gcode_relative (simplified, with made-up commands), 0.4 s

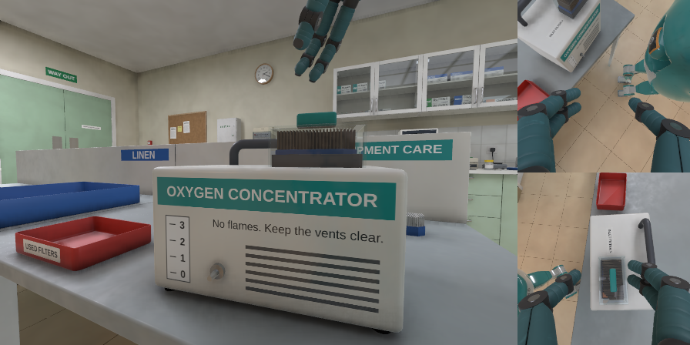R 454 -139 1111, 21 42 -88, 88 -47 -2, 67, tips 0 -42 146, 12 42 147, -12 42 147. L 354 197 1129, -3 -46 -89, -100 3 2, 69, tips 0 45 146, 12 -41 146, -12 -41 146. Base. Head -12 3. Camera 185 -19 978, 98 -21 -5, -21 -98 0

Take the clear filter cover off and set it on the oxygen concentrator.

T1 G91 G1 X0.9 Y-0.8 Z-10.7 A-0.6 B0.2 C-0.5 S87.4
T1 M100 (thumb) 0.0 0.2 -1.0
T2 G91 G1 X7.2 Y-72.0 Z-20.4 A-0.5 B-0.8 C-22.2 S71.8
T2 M100 (thumb) 0.0 -3.6 -0.2
